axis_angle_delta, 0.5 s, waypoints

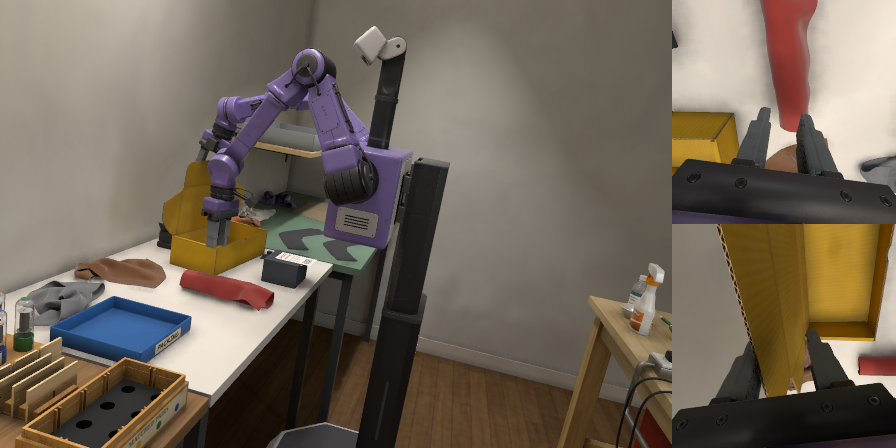R 567 -23 287, 31 -2 -95, -95 7 -31, 49. L 408 194 142, 0 0 -100, 28 96 0, 31. Base. Camera -161 1491 554, 19 -96 -22, -96 -23 17

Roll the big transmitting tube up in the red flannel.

right position: -1.0 0.0 0.0; rotation: 0.05 -0.05 1.00 1.6
left position: 0.0 0.0 0.0
base: 0.0 0.0 0.1
